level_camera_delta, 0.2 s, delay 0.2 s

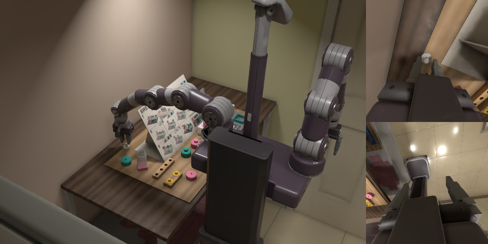R 588 1110 1366, 0 100 0, 85 0 -52, 94. L -298 1343 1710, 5 99 15, 95 0 -32, 28. Base. Camera 2250, 0 58 81, 100 0 0

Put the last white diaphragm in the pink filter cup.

R500500500500500500500 L500513499500500501500 B500500500
